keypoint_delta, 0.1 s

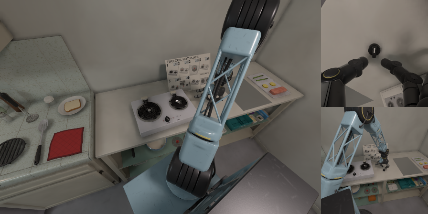R 410 764 727, 8 98 17, -90 0 43, 25, tips 0 -25 176, 30 123 159, 0 23 178, -30 125 157. Camera 841, 0 76 65, 100 0 0

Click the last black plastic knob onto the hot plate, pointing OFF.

R500506501496500502504500498t500501500i500503498m500500500r500500500
